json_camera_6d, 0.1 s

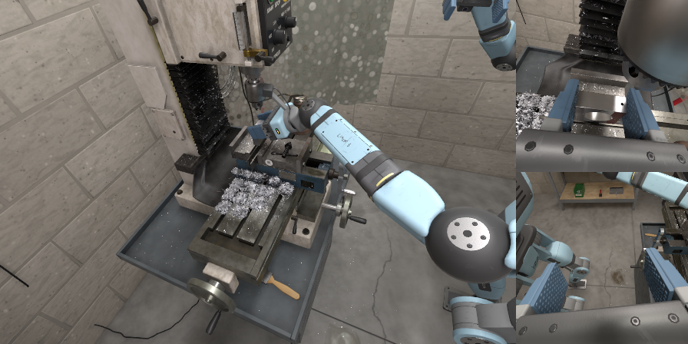R 516 -383 647, -25 91 -33, -96 -18 22, 94. L 2 -130 766, -78 6 62, 42 -67 60, 53. Camera 1540, -13 -71 -70
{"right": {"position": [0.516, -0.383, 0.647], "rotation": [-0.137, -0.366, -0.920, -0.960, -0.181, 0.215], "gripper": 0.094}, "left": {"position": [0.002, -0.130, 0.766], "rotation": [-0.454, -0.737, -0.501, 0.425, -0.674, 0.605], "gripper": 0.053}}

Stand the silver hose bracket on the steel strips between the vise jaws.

{"right": {"position": [0.516, -0.383, 0.647], "rotation": [-0.137, -0.366, -0.920, -0.960, -0.181, 0.215], "gripper": 0.094}, "left": {"position": [0.003, -0.128, 0.768], "rotation": [-0.454, -0.736, -0.501, 0.425, -0.674, 0.605], "gripper": 0.035}}
